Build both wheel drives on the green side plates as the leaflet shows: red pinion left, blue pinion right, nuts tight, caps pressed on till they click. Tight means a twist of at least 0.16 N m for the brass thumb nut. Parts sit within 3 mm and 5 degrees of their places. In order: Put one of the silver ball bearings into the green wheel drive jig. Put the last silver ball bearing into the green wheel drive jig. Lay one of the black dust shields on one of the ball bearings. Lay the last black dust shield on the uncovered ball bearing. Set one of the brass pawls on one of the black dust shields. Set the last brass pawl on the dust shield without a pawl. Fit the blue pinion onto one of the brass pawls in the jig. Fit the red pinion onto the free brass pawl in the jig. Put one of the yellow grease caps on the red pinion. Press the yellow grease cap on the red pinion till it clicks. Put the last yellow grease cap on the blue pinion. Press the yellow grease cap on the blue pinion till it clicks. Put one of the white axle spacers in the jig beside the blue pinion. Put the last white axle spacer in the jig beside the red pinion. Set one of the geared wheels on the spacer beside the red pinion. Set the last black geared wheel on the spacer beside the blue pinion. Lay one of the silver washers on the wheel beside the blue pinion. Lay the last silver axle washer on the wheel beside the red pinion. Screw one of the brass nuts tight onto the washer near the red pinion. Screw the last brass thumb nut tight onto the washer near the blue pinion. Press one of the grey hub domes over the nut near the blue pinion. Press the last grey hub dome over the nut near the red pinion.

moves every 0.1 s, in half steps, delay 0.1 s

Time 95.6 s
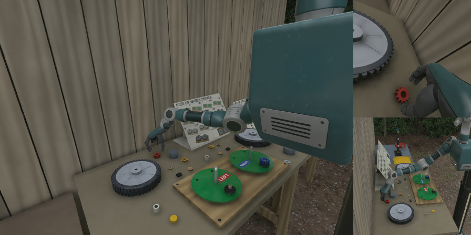C518 R462615466499600500401499511053t515513625i523581626m506581625r490540566l478540559e558563424

hold
R501498496
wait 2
R503514496t500505500i500495500m500495500
R503530496
R503536494i500495500m500495500
R501528496t500504500i500495500m500495500
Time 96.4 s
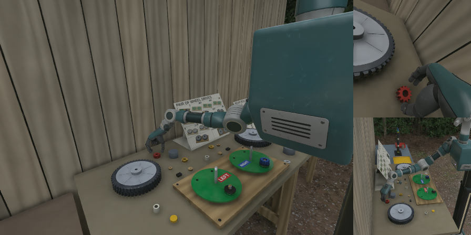C518 R463619466500600500401500511045t515516625i523577626m506576625r490540566l478540559e558564423

R501518496t500504500i500495500m500495500
R503510496t499504500i500495500m500495500
Rt499505500i500494500m500495500
Rt500505500i500494500m500495500
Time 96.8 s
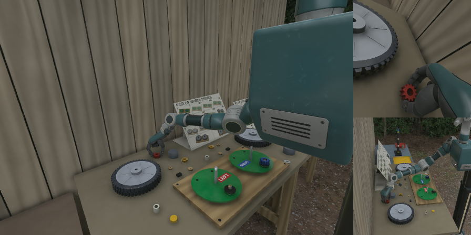C518 R463622465499600500401499511036t515520625i523572626m506571625r490540566l478540559e557564422

R500498498t500505500i500494500m500495500
Rt500502500i500499500m501500500
Rt501508498i500497499m500498499r500500499
Rt501513497i499495498m500496498r500500497l500500498
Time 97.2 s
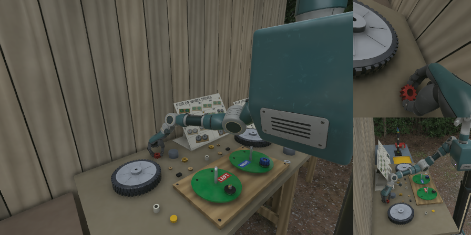C518 R463622465499600500401499511031t515522625i524567626m506568626r490540566l478540559e557564422

Rt501516496i499492498m500493498l501500497
R501494496r500500497
R503478494500494500500i499491498m500492498r500500497l501501498
R509458493500486500500r500500497l500500498
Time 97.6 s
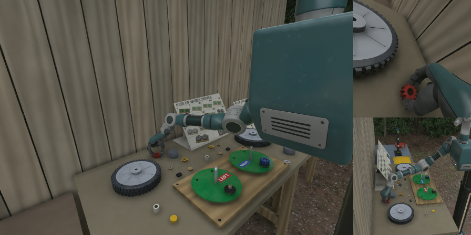C518 R463622465499600500401499511029t515524624i524568626m506568625r490540563l479540557e557564422

R527434481500478500500r500500497l500500498
R549424464500474500500
R574430448500472500500r500501497l500501498
R587442437500472500500
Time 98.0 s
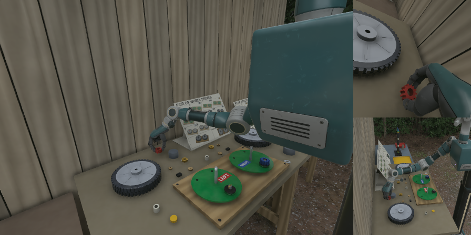C518 R470609461499600501400499495028t515524624i524567626m506567625r490540560l479540554e569569425

R594458432500470498500
R596472432500470498500t502515496r499501498l500501498
R596484432498470498500
R592494436498472500500
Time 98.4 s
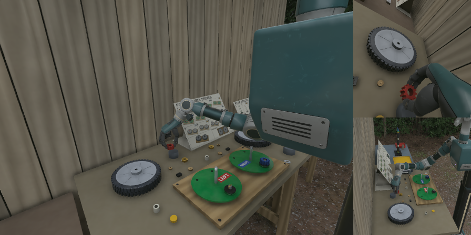C518 R486602450499600502402500478028t515524624i524567626m506567625r490541558l478541552e583574425

R572504449498476500500t502515497r500501499
R547512466498480498500
R521510483498488498500
R505506493
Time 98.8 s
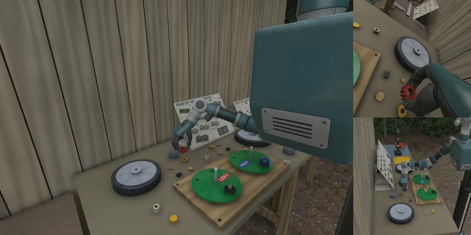C518 R502603440499600501408500461028t515524624i524567626m506567625r490542556l478542551e597577424

hold
hold
hold
B497502500
B487509500
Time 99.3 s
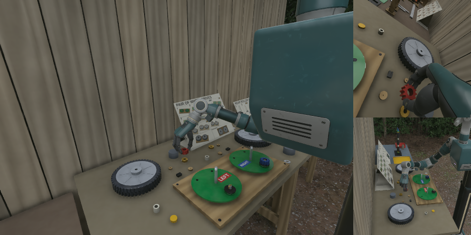C518 R502603440500600501408500460028t515524624i524567626m506567625r490542556l478542551e597577423

B473519500
B460527500
B453532500
B454531500
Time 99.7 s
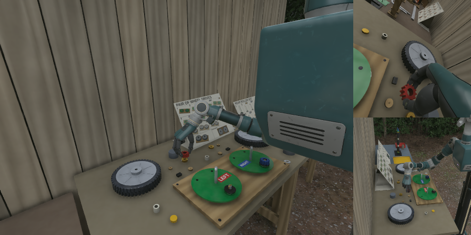C518 R502603430500600501408500460028t515524624i524567626m506567625r490542556l478542551e597577413

B462526500
R499502506 B475517500
hold
hold
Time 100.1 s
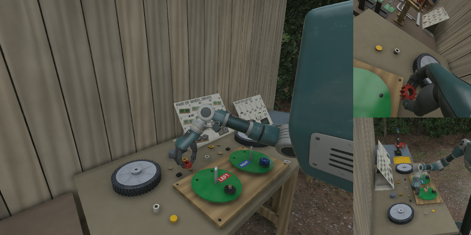C518 R503603409500600501408500460028t515524624i524567626m506567625r490542556l478542551e598577394

hold
hold
hold
hold
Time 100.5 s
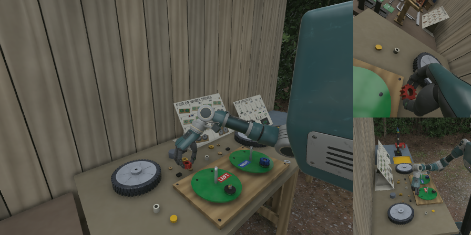C518 R503604411500600501408500460028t515524624i524567626m506567625r490542556l478542551e598577394

hold
hold
hold
hold
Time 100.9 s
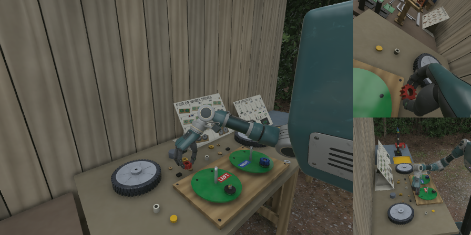C518 R503603410500600501408500460028t515524624i524567626m506567625r490542556l478542551e598577394

R501498494
R503496478500492500500
R506494456500484500500
R516492427500478500500
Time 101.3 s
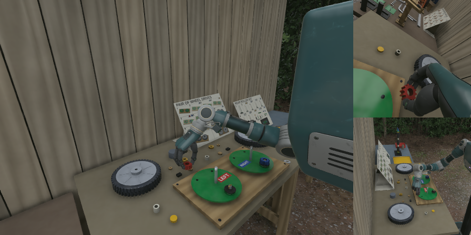C518 R504603406500600501410500455028t515524624i524567626m506567625r490542556l478542551e599577393

R531492407500474500500
R554492402500472500500
R573494411500472500500
R590496430500472500500
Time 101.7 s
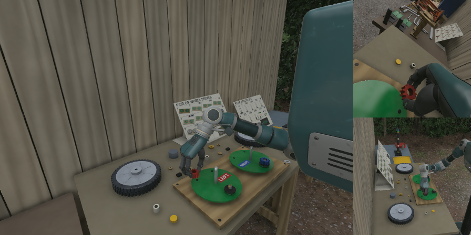C518 R512602391499600501419500442028t515524624i524567626m506567625r490542556l478542551e604579391

R602498449500470498500
R608502474498470498500e592480494
R604506492498472498500e587474496
R580510505498476500500
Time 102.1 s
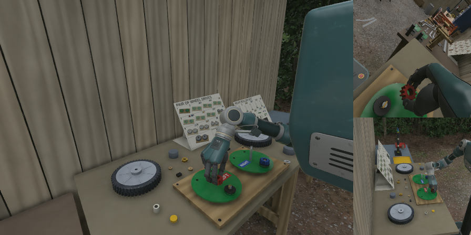C518 R532602382499600501432500427028t515524624i524567626m506567625r490542556l478542551e621577389

R552512507500480500500
R524510505
R508504501500496498500
hold
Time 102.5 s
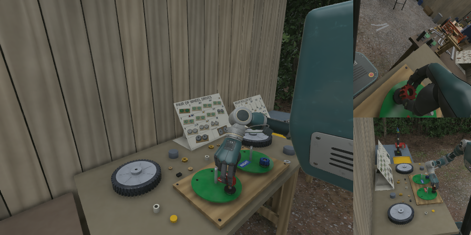C518 R542604384499600501441500419028t515524625i524567626m506567625r490542556l478542551e631573389

hold
hold
R500508498
R500514498
R500518498
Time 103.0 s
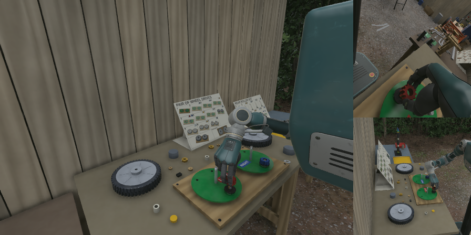C518 R542605384499600501441500419028t515524625i524567626m506567625r490542556l478542551e631573389

R498514498
R498512498
R499512496
R501516496
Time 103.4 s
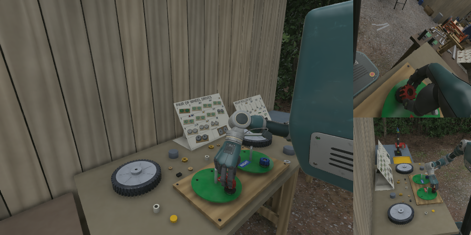C518 R541608384499600501441500419028t515524625i524567626m506567625r490542556l478542551e631574388

R501518496
R500512498
hold
hold
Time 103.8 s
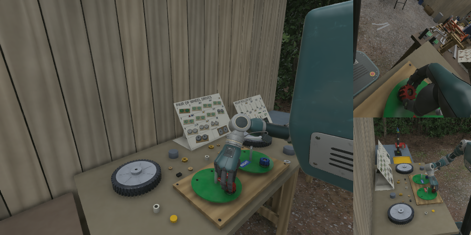C518 R542611384499600501441500419028t515524625i524567626m506567625r490542556l478542551e632574387

hold
R500502498t500508498i499496499m500496498
R500504498t500499500i500499500m500499500
Ri500501500m500501500
Rt500499500i500502500m500502500
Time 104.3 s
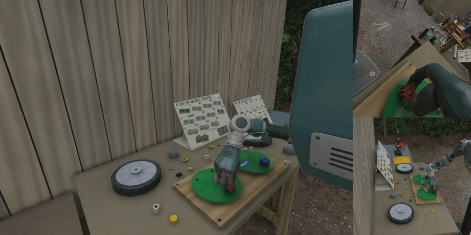C518 R541611384499600501441500419031t515522625i524568626m506568625r490542556l478542551e632574387

Rt500499500i500503500m500503500
R498498498t500498500i500503500m500503500
R497482495500502500500t500495500i500506500m500507500r500500503l501498502
R491462493500506500500t500497500m500505500r500499504l501497503
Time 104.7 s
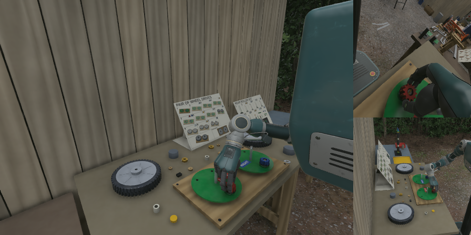C518 R541611384499600501441500420035t515520625i524571626m506571625r490542556l478542551e632574387

R466452483500510500500r500497504l500498505
R437456473500510500500r500499505
R408470461500510500500l500500503
R393484455500512500500r500500504e398534492
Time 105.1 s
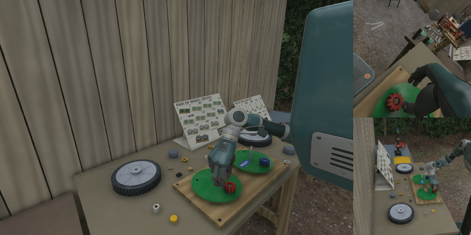C518 R531602379500600501435500424042t515518625i524575626m507575625r490540562l478539556e621577389

R387500452500512500500r500500502l501500502e394534481
R387510452500512500500r500500502
R389522455502512502500r500500502l500500502
R391532455502512502500l500500502
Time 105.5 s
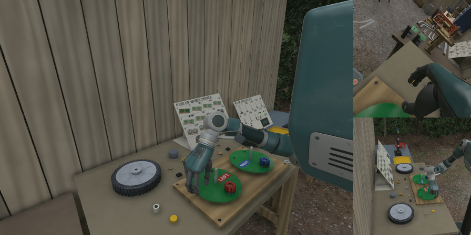C518 R511603372500600501430501429042t515518625i524575626m507575625r490540565l479539558e605582386

R399546458500512502500
R412554462500512502500e437508473
R441556474500512502500e467502491
R470548486502510502500e488500498
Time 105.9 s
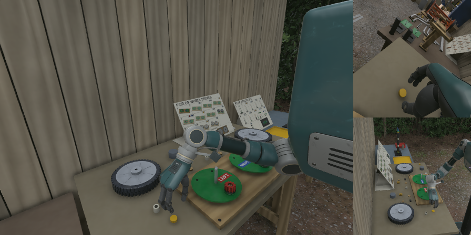C518 R490613363500600500424500436042t515518625i524575626m507575625r490540566l478539560e587584380

R490530497
hold
hold
R500500498500500500500
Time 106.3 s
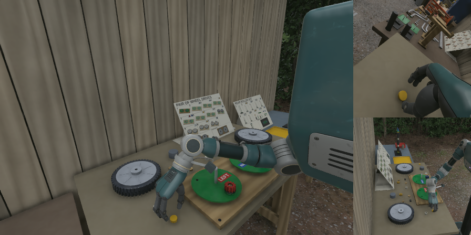C518 R489617363499600501422500437042t515518625i524575626m507575625r490540566l478539560e587584380

hold
R502508498t500506500i500494500m500495500
R504524501
R504536501i500494500m500495500
R502538500t500505500i500494500m500495500
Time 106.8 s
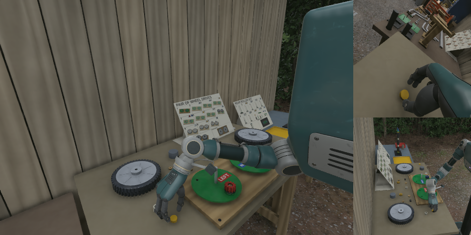C518 R490620363499600501422500438033t515523625i524570626m506571625r490540566l478539560e588585380

R500526498t500504500i500494500m500495500
R500516498t500505500i500494500m500495500
Rt500505500i500494500m500494500
Rt500506500i500494500m500495500
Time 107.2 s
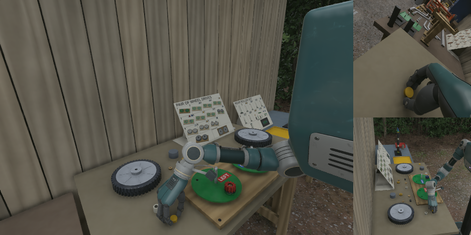C518 R490624364499600501422500437022t515526625i524563626m506564626r490540566l478539560e588585379

Rt500506500i500493500m500494500
Rt499502499i500498499m500494499
Rm500494500
Rt500510498i499495499m500498499r500500499l501500499
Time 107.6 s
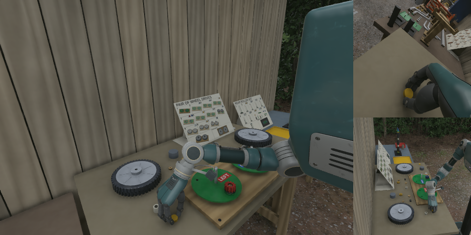C518 R490624364499600501422500437019t516526625i524560626m507560626r490540566l478539560e588585379

Rt500516496i498492498m499497498r500500497l501500497
Rt501522495i498491498m499495497
R502496498t501520495i498491497r500500497
R504476499m500494497r500500497l501500497
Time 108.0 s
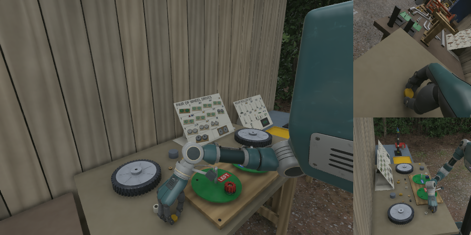C518 R490624364499600501422500437016t515528625i524559626m506560625r490540564l479539557e588585379

R518452504t502517495i498490496
R539430513m500493496r500500497
R565428523r500500497l500500498
R584434532
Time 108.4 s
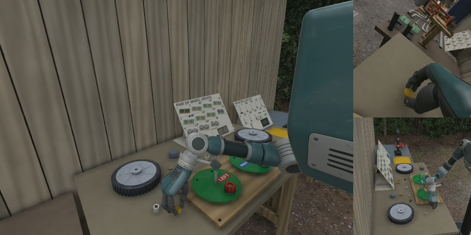C518 R497612366499600501422500438016t514528625i524559626m506560625r490540560l479539554e594584383

R596450535
R602462538t503518495m500493498r500501498l500501498e592480523
R604472538e599476516
R606480539e605470512
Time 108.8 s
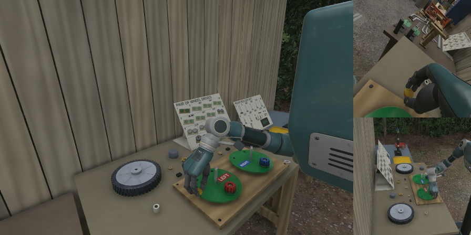C518 R514605373499600501422500438016t515529625i524559626m506560625r490540558l479540552e607581388

R606488539i498490497r499501499l500501499
R602496538
R586504532
R560510522r500502499l500501500
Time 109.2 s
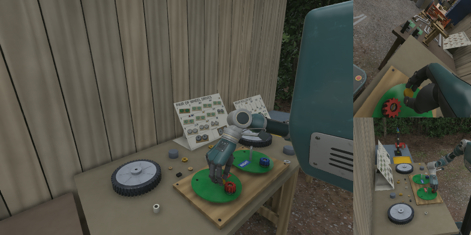C518 R535603381499600501422500437016t515529625i524559626m506560626r490541557l478541551e629574390

R533512511
R512508504
hold
hold
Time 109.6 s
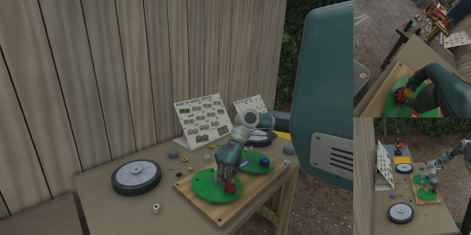C518 R541605384499600500422500437016t515529625i524559626m506560626r490543556l478542551e638569389

hold
R492490499500506498500
R478484497500512498500
R454486498500518500500
R434496497500520500500
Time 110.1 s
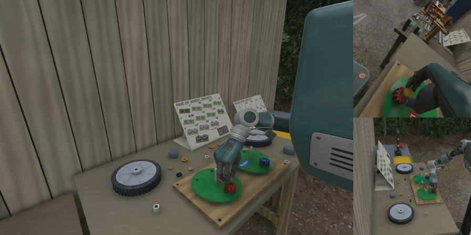C518 R540603384500600500420500440016t515529625i524559626m506560626r490543556l478542551e636570390

R426510498502522500500
R430522498502522500500
R452528497500520502500
R474526496500518502500
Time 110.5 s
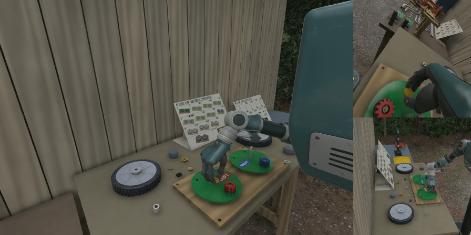C518 R525605384500600501411501454016t515529625i524559626m506560626r490543556l478542551e623577388

R492518497
Rt504518495m499493496
hold
hold
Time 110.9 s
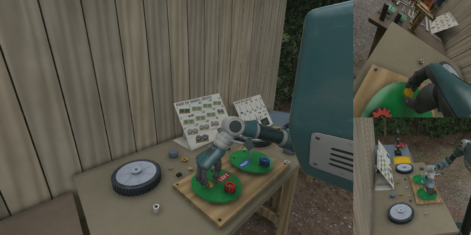C518 R523608384500600500408500460016t515528625i524559626m506560625r490543556l478542551e623578386

hold
R501512496
R501528496
R501536496e504508484
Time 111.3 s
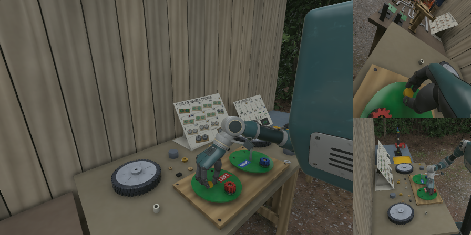C518 R523610384500600500408500460016t517528625i524559626m506559624r490543556l478542551e624579385

R500530498t501518495m500495498e502508484
R500520498
R500512498
hold
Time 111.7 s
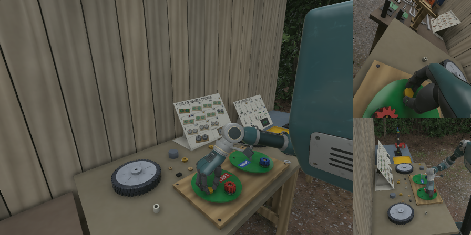C518 R523615384499600500408500460016t516528625i524559626m506559625r490543556l478542551e624580383

hold
R500500498t501513496i498492497m500495498
R500498498t500505499i499497499m500498499
Rt500499500i500501500m500501500
Rt500499500i500501500
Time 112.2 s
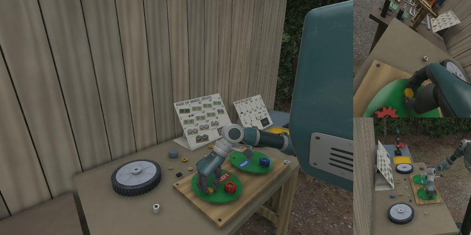C518 R523615384499600500408500460017t516528625i524560626m506560625r490543556l478542551e624580383

Rt500499500i500502500m500502500
Rt500498500i500502500m500503500
Rt500495500i500507500m500506500r500499501l500499501
R500496498t500491499i500513499m500511500r500500503l500500503
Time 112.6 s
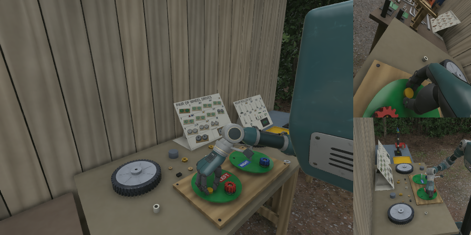C518 R523615384499600500408500460022t515526625i524562626m506563625r490543556l478542551e624580383

R500484498i499513499m500511500r500499504l501498505
R500472498t500496499r500498507l500499503
R498466498i500503500l501498505
R500468500m501502500r500499504
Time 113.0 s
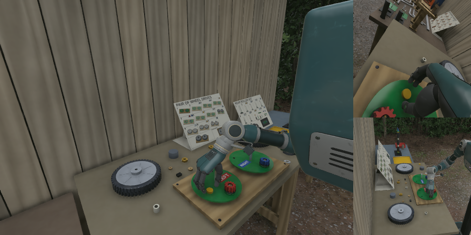C518 R523611384499600501408500460042t515518624i524576625m506574625r490540563l478540556e624579384

R500478498r500500502l501499503
Rr500500502l500500502
hold
hold
R500516500
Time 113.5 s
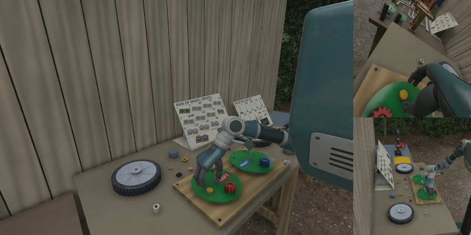C518 R523608384499600501408500460043t515518624i524575625m507576625r490540566l479539559e623579385

R500532500
R500540498
R499532496
R500520498
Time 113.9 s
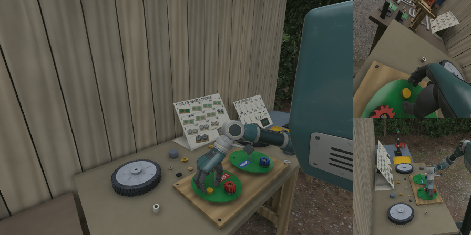C518 R523613385499600500408500460043t515518624i524575625m507576625r490540566l478539560e624579384

R500510498
hold
hold
Rt500504500i500495500m500495500
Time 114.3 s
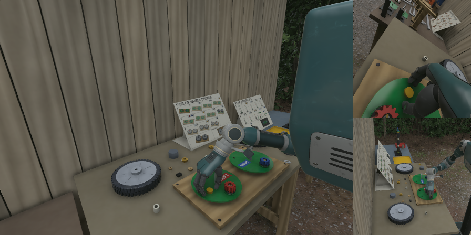C518 R523615385499600500408499460043t515518624i524576625m507576625r490540566l478539560e624580383

hold
Ri499494500
Rt500504500i499494500m500495500
Ri500494500m500495500
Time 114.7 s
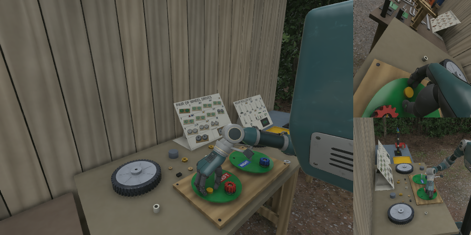C518 R523615385499600500408499460036t515520624i524572626m507571625r490540566l478539560e624580383

Rt500504500i500494499m500495500
Rt500504500i500493499m500495500
Ri500494500m500495500
Rt499504500m500495500
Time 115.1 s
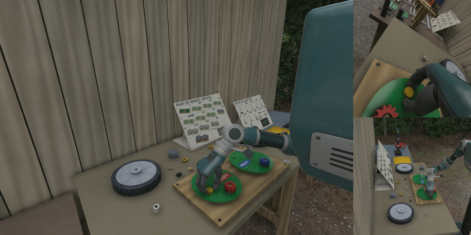C518 R523615385499600500408499460026t516524624i524565625m507564625r490540566l478539560e624580383

Rt499504500i500496500m500495500
Rt500505500i500494500m500495500
Rt500505500m500495500
Rt500502500i500499500m500499500
